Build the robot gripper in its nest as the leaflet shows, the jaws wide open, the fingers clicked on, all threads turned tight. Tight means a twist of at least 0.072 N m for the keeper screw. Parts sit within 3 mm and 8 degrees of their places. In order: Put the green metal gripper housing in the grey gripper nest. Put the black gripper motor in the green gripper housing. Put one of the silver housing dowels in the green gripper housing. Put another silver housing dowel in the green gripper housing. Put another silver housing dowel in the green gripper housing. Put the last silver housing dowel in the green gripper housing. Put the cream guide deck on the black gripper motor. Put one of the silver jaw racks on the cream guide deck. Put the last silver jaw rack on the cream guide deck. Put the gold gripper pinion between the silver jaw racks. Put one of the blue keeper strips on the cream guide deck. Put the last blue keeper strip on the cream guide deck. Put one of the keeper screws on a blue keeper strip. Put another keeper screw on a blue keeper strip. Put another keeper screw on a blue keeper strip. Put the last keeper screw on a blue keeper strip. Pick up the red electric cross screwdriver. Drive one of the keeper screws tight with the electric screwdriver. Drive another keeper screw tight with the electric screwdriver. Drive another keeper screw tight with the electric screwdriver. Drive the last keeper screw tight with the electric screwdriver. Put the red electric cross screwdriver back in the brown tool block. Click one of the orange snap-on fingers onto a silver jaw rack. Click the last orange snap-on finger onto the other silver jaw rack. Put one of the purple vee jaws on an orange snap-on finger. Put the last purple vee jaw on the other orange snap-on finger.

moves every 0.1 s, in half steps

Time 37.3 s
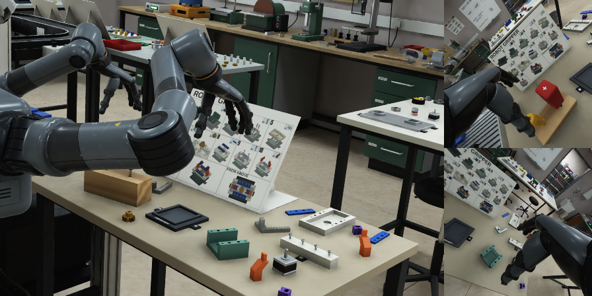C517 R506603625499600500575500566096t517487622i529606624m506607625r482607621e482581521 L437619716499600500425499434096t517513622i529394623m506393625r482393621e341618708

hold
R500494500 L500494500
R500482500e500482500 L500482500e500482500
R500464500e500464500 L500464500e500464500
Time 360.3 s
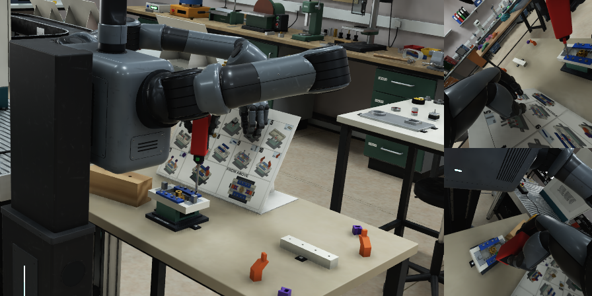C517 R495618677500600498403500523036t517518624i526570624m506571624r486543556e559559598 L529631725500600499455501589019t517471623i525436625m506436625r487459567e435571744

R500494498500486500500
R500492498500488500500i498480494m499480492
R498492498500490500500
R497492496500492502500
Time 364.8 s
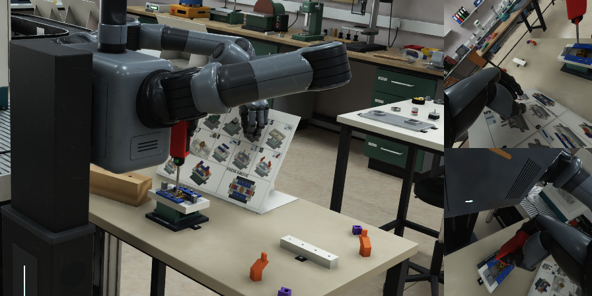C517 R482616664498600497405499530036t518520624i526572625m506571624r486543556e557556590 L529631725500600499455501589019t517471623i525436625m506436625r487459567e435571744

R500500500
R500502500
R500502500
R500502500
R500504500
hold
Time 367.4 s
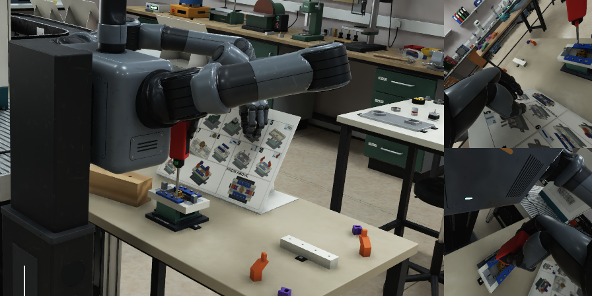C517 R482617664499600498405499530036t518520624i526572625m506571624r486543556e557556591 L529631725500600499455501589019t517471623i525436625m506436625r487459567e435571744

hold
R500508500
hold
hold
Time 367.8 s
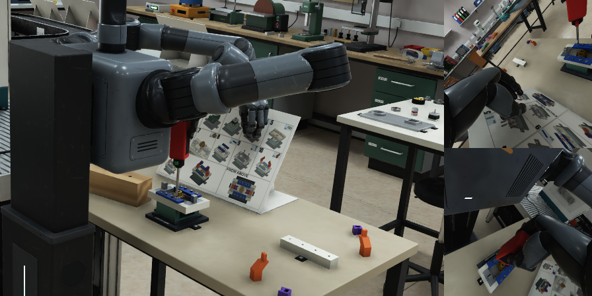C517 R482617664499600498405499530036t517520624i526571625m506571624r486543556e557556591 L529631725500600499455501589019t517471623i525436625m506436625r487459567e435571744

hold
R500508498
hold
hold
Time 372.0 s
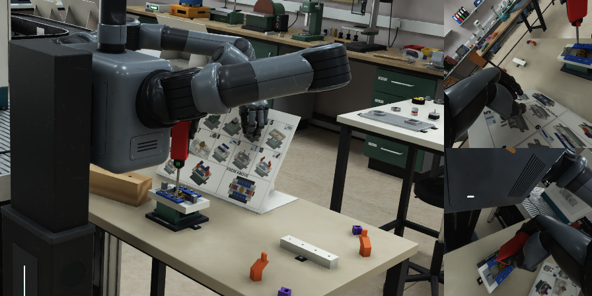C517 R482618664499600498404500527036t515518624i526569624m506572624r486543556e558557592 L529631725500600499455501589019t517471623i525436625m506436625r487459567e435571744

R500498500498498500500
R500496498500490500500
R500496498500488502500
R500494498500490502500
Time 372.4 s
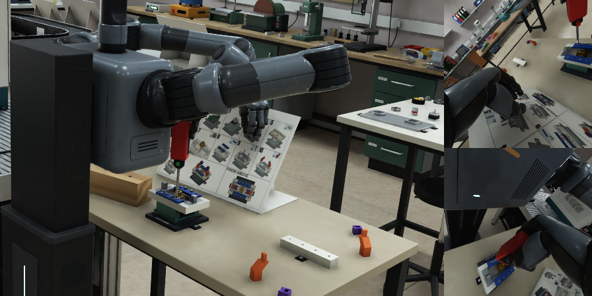C517 R482618664499600497401499516036t519518624i526570625m506571624r486543556e558557595 L529631725500600499455501589019t517471623i525436625m506436625r487459567e435571744

R500494498500492500500
R499494496500492500500i498480494m499481493
R497494496500492500500
R500492498500494500500
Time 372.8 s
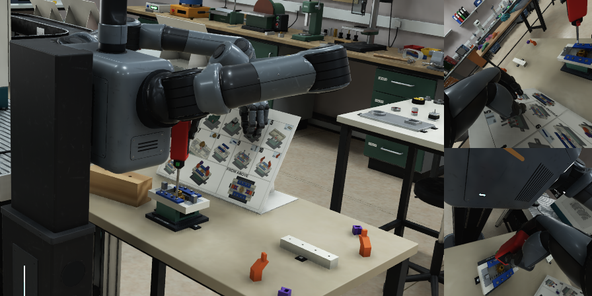C517 R482617664499600497400499507035t523519624i526571625m506570624r486543556e559558597 L529631725500600499455501589019t517471623i525436625m506436625r487459567e435571744

R500492498500494500500t509543483i498479493m499482493
R500494498500492500500t507542484m499482493
R500492498500492498500
R500492498500494498500
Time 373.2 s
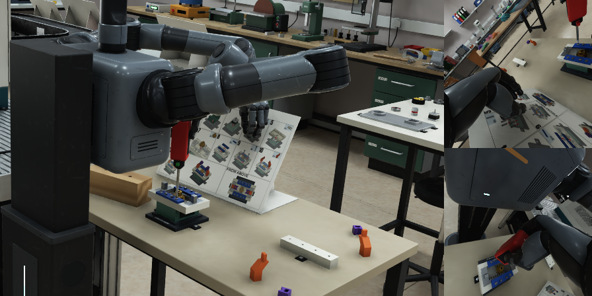C517 R483617664499600497400499500035t526519624i526572625m506569624r486543556e559559600 L529631725500600499455501589019t517471623i525436625m506436625r487459567e435571744

R498492498500494500500t503541484m499483493
R500492498500494500500
R500488498
R498486498t500541484m499484493
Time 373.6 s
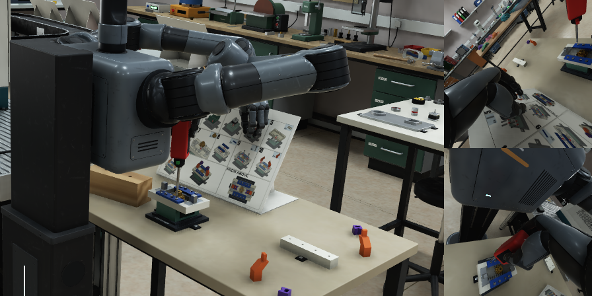C517 R483616664499600497400499496035t527520624i526572625m506568624r486543556e559559601 L529631725500600499455501589019t517471623i525436625m506436625r487459567e435570744

hold
R500498500
Rt498541484
hold
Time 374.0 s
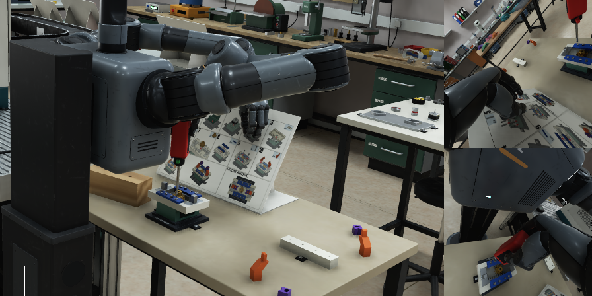C517 R482616664499600497400499496035t525520624i526572625m506569624r486543556e559558601 L529631725500600499455501589019t517471623i525436625m506436625r487459567e435571744

hold
R496490501500502500500
R493484505500506500500
R482484515500516500500t500541484
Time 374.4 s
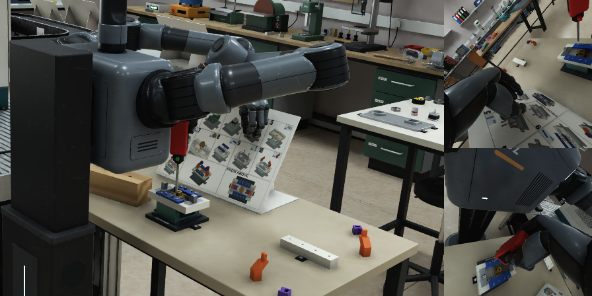C517 R482614665499600497400499500035t522520624i526572625m506570624r486543556e559558601 L529631725500600499455501589019t517471623i525436625m506436625r487459567e435571744

R470488526500526500500
R463492533500532500500
R462494535502534500500
R469498528502528500500i499478493m500480492
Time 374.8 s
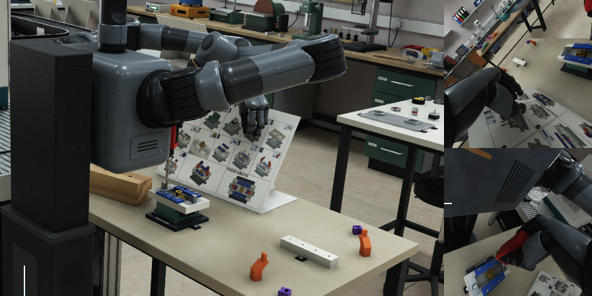C517 R474613672499600497403500523035t519520624i526572625m506571624r486543556e557554606 L529631725500600499455501589019t517471623i525436625m506436625r487459567e435571744

R479502518500520500500
R490506510500512500500
R495510505502506500500
R498506500
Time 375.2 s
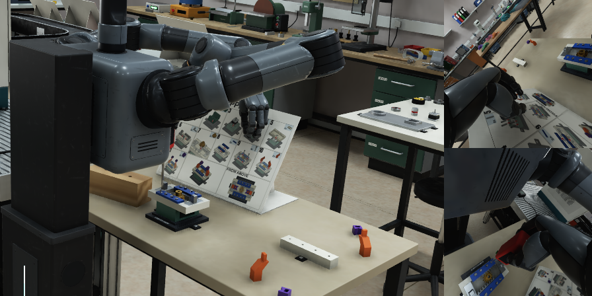C517 R472615674499600497405500530035t519520624i526572625m506571624r486543556e557553609 L529631725500600499455501589019t517471623i525436625m506436625r487459567e435571744

hold
Rt502540484
hold
hold
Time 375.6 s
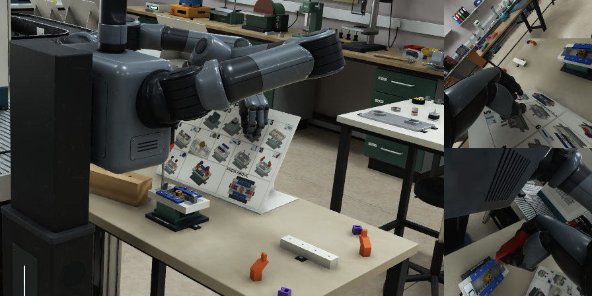C517 R472615674499600498405500530036t517519624i526571624m506571624r486543556e557553609 L529631725500600499455501589019t517471623i525436625m506436625r487459567e435571744

hold
R500498500502500500500
R500500500
R500502500
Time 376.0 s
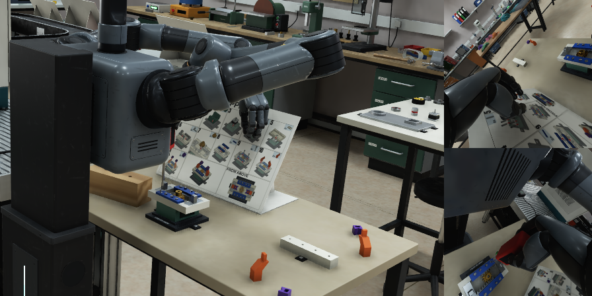C517 R472615674499600499405500531036t517519624i526571624m506571624r486543556e557553609 L529631725500600499455501589019t517471623i525436625m506436625r487459567e435571744

R498502500
hold
hold
hold
R500500498500500502500
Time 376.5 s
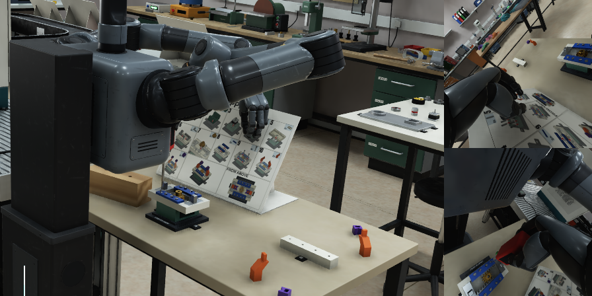C517 R472616674499600499405500530036t517519624i526571624m506571624r486543556e557553609 L529631725500600499455501589019t517471623i525436625m506436625r487459567e435571744

hold
R500502498
hold
R498502498
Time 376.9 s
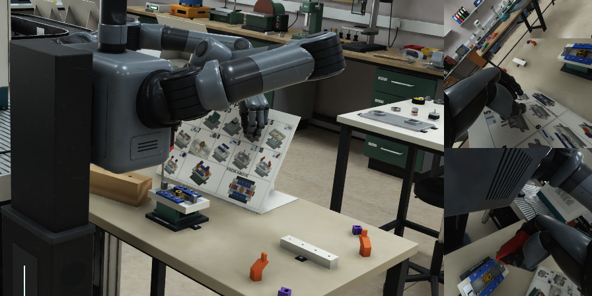C517 R472616674498600499405499530036t517519624i526571624m506571624r486543556e557554609 L529631725500600499455501589019t517471623i525436625m506436625r487459567e435571744

R498502498
R500502498
R500504500
R500506500t505541485i499480494
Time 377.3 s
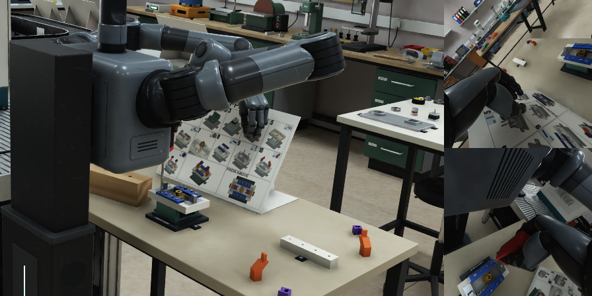C517 R472617674499600499405499530036t516519624i526571624m506571624r486543556e557554609 L529631725500600499455501589019t517471623i525436625m506436625r487459567e435571744

R500506500
R502508500
R502510500
hold
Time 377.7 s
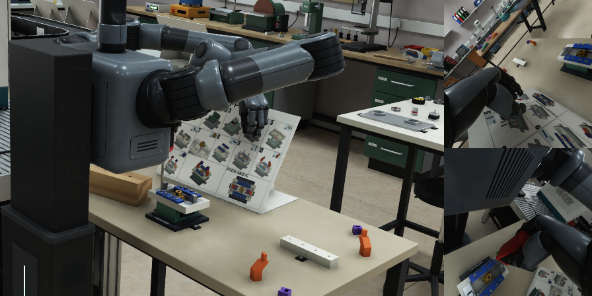C517 R472617674498600499405499531036t516519624i526571624m506571624r486543556e557554609 L529631725500600499455501589019t517471623i525436625m506436625r487459567e435571744

hold
hold
hold
hold
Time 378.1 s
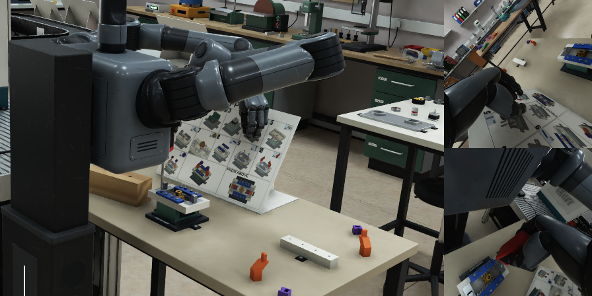C517 R472617674498600499405499531036t516519624i526571624m506571624r486543556e557554609 L529631725500600499455501589019t517471623i525436625m506436625r487459567e435571744

hold
hold
hold
hold
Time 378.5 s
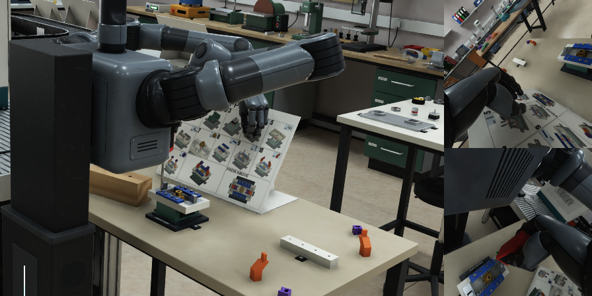C517 R472617674498600499405499531036t516519624i526571624m506571624r486543556e557554609 L529631725500600499455501589019t517471623i525436625m506436625r487459567e435571744

hold
hold
R500508498
Rt506541485i499480494
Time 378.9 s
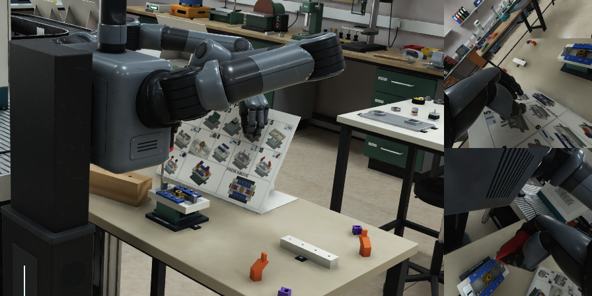C517 R472617674498600499405499531036t516519624i526571624m506571624r486543556e557554609 L529631725500600499455501589019t517471623i525436625m506436625r487459567e435571744

hold
R502508500
hold
hold
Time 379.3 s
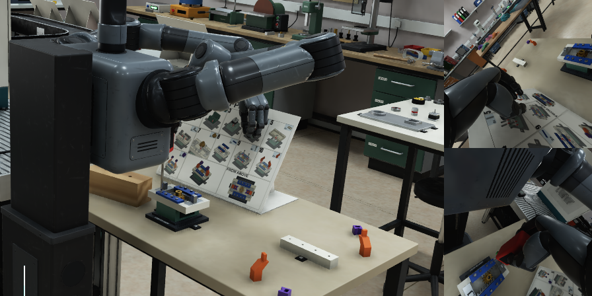C517 R472617674498600499405499531036t517519624i526571624m506571624r486543556e557554609 L529631725500600499455501589019t517471623i525436625m506436625r487459567e435571744

hold
hold
R500508500
hold
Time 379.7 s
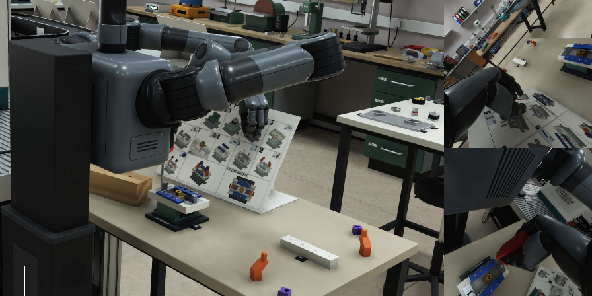C517 R471618674498600499405499531036t517519624i526571624m506571624r486543556e557554609 L529631725500600499455501589019t517471623i525436625m506436625r487459567e435571744

hold
R502508498
hold
R502508500
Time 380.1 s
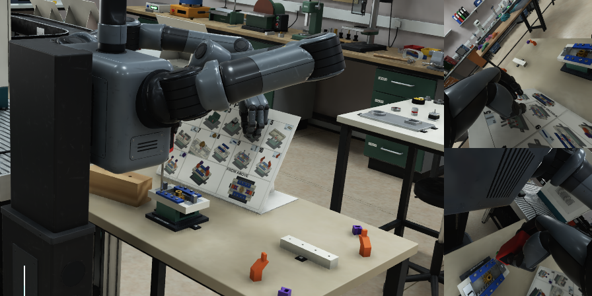C517 R472618674498600499405499531036t517519624i526571624m506571624r486543556e557554609 L529631725500600499455501589019t517471623i525436625m506436625r487459567e435571744

hold
R500508500
hold
hold
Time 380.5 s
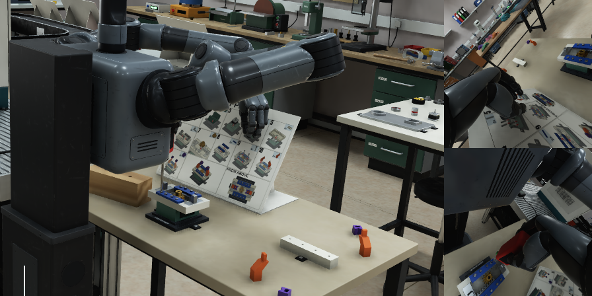C517 R471618674498600499405499531036t517519624i526571624m506571624r486543556e557554609 L529631725500600499455501589019t517471623i525436625m506436625r487459567e435571744

hold
R502508500
hold
hold
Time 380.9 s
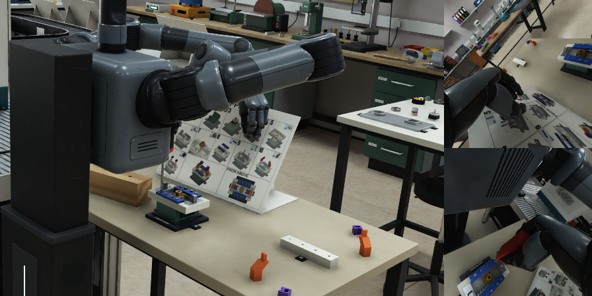C517 R472618674498600499405499531036t517519624i526571624m506571624r486543556e557554609 L529631725500600499455501589019t517471623i525436625m506436625r487459567e435571744

R500510500
hold
hold
hold
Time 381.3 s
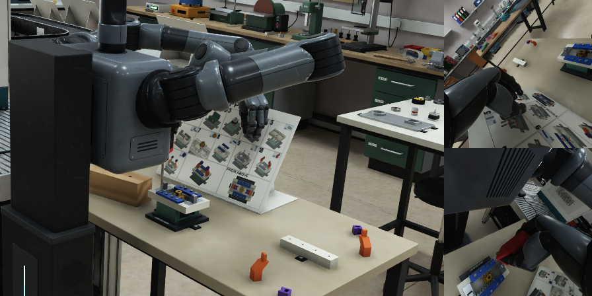C517 R471618674499600499405499530036t516519623i526571624m506572624r486543556e557554610 L529631725500600499455501589019t517471623i525436625m506436625r487459567e435571744

hold
R502510500
hold
R502510500500502500500t512541485i499481495
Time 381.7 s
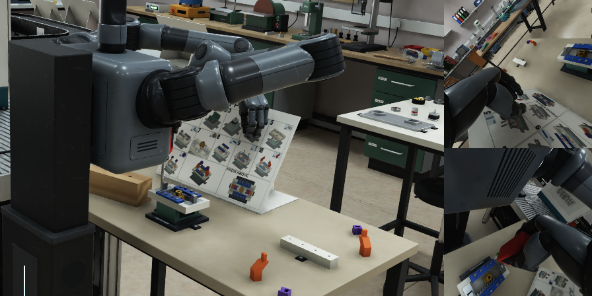C517 R471618674498600499404499529036t511519623i526570624m506573624r486543556e557554610 L529631725500600499455501589019t517471623i525436625m506436625r487459567e435571744

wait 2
Rt515542485i499483495
hold
Rt516542485i499483495
hold
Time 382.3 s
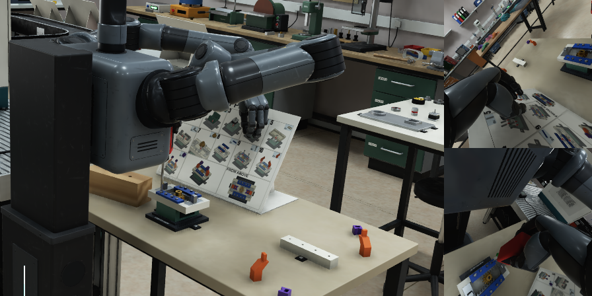C517 R471618674498600499404498528036t511519623i526569624m506573624r486543556e557555610 L529631725500600499455501589019t517471623i525436625m506436625r487459567e435571744

Rt517542484
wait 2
R502506502
R502500502500504500500t518543484
R500498502500496500500
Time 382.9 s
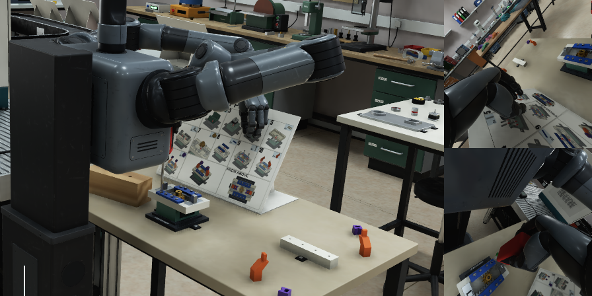C517 R472618674498600499404499526036t513519623i526569624m506573624r486543556e557555610 L529631725500600499455501589019t517471623i525436625m506436625r487459567e435571744

R500496500500488500500e497496509
R500494500500486500500
R500494500500488500500
R500492498500488500500
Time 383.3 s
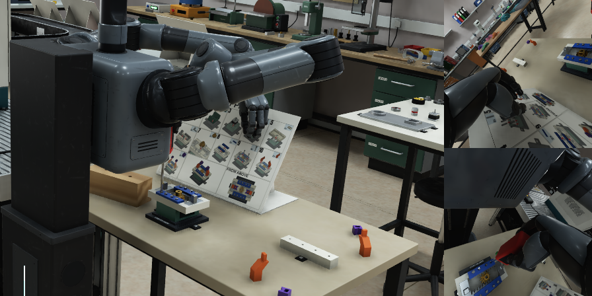C517 R472618674498600499401498513036t519519624i526571625m506571624r486543556e557556613 L529631725500600499455501589019t517471623i525436625m506436625r487459567e435571744

R500492498500490500500
R498494498500492500500i499480494m499480492
R498494498500492500500
R498492498500490500500t507542483m499481492
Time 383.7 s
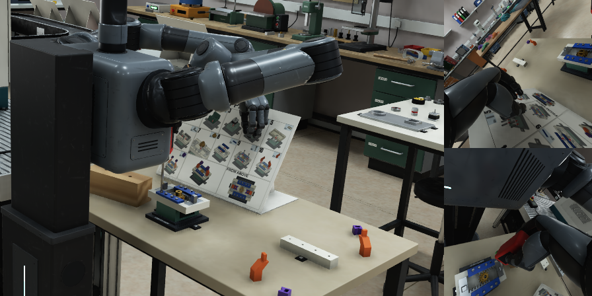C517 R472617674498600499400498504035t522519624i526571625m506570624r486543556e557557615 L529631725500600499455501589019t517471623i525436625m506436625r487459567e435570744

R498492498500490500500
R500492498500492500500
R500492498500494500500t504542484
R498492498502492500500
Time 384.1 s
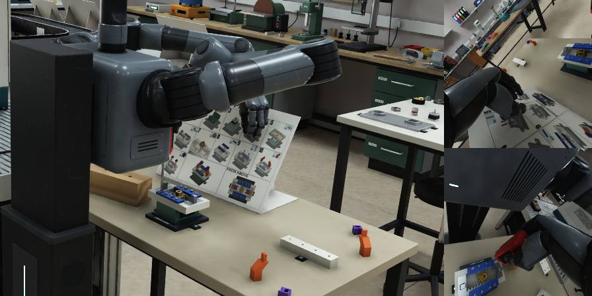C517 R472617674498600499400498497035t524519624i526572625m506569624r486543556e557558617 L529631725500600499455501589019t517471623i525436625m506436625r487459567e435570744

R498492498500492500500t502541484
R500492498
R500494500t500541484
R500494500
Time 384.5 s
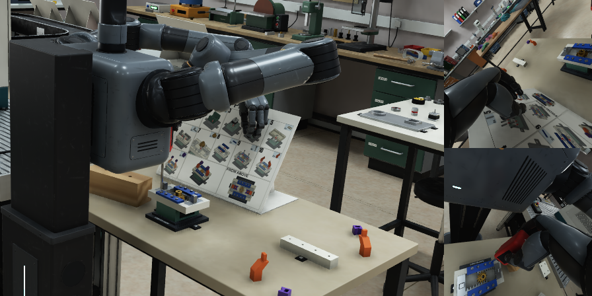C517 R471616674498600499400498494035t524519624i526572625m506569624r486543556e557558618 L529631725500600499455501589019t517471623i525436625m506436625r487459567e435570744

Rt499541485m499483493
hold
hold
hold
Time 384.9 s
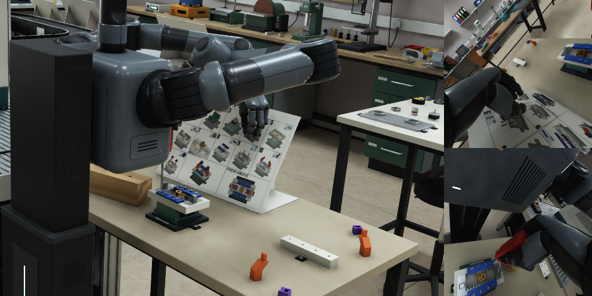C517 R471616674498600499400498494035t521519624i526572625m506570624r486543556e557558618 L529631725500600499455501589019t517471623i525436625m506436625r487459567e435571744

R500488500t500541484i499479493
R498478502
R483476519502510500500
R465480541500524498500
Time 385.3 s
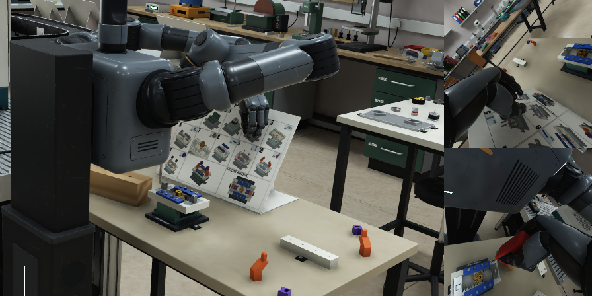C517 R469612677499600499400499499036t518520624i526571624m506571625r486543556e556556619 L529631725499600499455501589019t517471623i525436625m506436625r487459567e435571744

R448488562500534498500
R438496574500540500500
R437502577500544502500t503541485i499480494m500480492
R438504574502544500500
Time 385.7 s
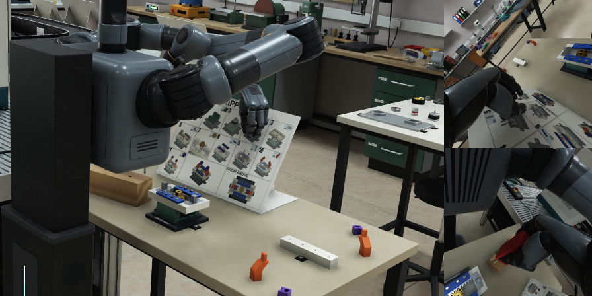C517 R457612692499600498404500529036t518520624i526571624m506571625r486543556e548549632 L529631725500600499455501589019t517471623i525436625m506436625r487459567e435571744

R442506570502540500500
R448510560502534500500
R465516541502524500500
R482518524502514502500
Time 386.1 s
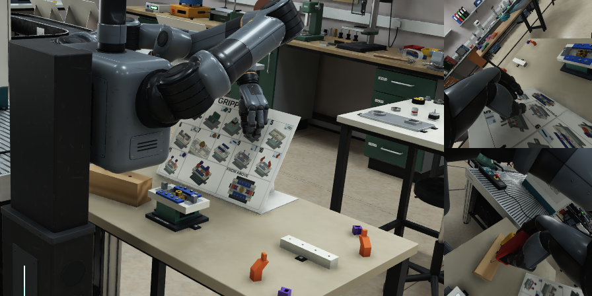C517 R448615703500600498412501548036t517519624i526571624m506571625r486543556e537541642 L529631725500600499455501589019t517471623i525436625m506436625r487459567e435571744

R494518509502506502500
R500516500
R502508498
hold
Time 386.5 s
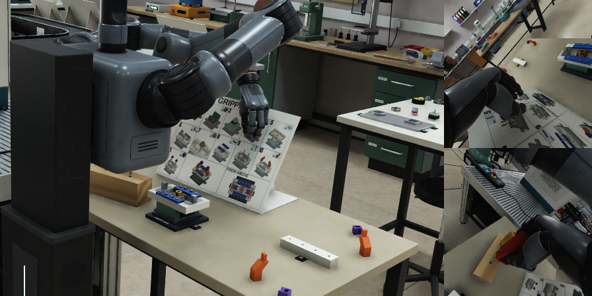C517 R447618704499600499414500550036t517519624i526571624m506571625r486543556e536542644 L529631725500600499455501589019t517471623i525436625m506436625r487459567e435571744

hold
hold
R500502500502498500500
R500506500502496500500
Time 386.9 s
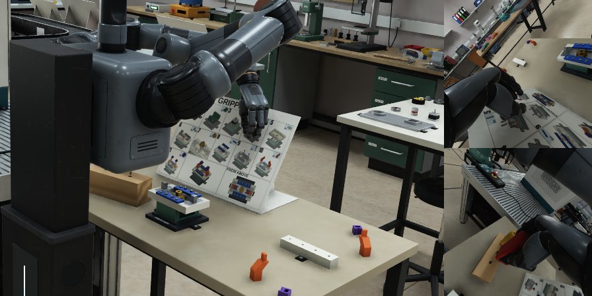C517 R447619704499600500413500550036t517519624i526571624m506571625r486543556e536542644 L529631725500600499455501589019t517471623i525436625m506436625r487459567e435571744

R500508498
R500508498
R500510498
R498510500
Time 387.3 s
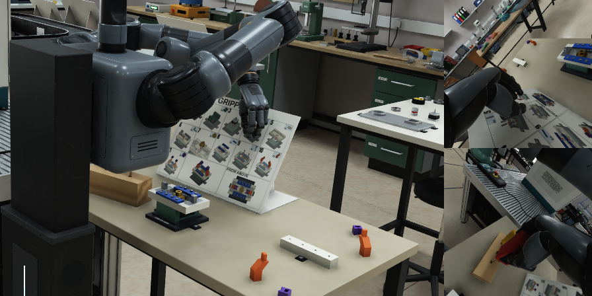C517 R447621704499600500413499549036t517519624i526571624m506571625r486543556e536543645 L529631725500600499455501589019t517471623i525436625m506436625r487459567e435571744

hold
hold
hold
R500502498
R500508498
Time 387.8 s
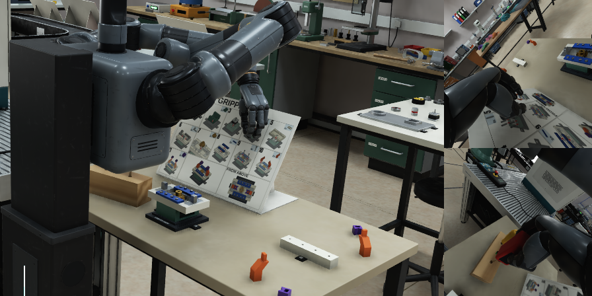C517 R447622704499600500413499549036t517519624i526571624m506571625r486543556e536543646 L529631725500600499455501589019t517471623i525436625m506436625r487459567e435571744

R500510498
R500510500
R500516500
R500522500
